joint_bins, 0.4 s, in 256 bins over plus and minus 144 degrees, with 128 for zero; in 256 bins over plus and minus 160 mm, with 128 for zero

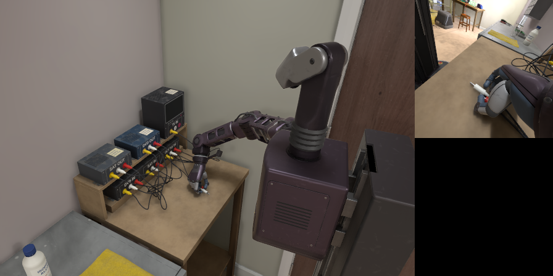R joints 58 56 -94 54 135 -74 -95, 393 -337 801, -34 6 -94, 18 98 0, 10, tips 14 23 90, 15 56 92, 6 37 62, -8 34 55, -18 33 50. Torso joints 709. Base. Camera 56 538 1619, 30 -80 -51, -93 -37 3

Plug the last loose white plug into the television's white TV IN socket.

127 128 128 129 128 129 128 33 128 128 128 128 128 128 128 128 128 128 128 128 128 128 128 128 128 128 128
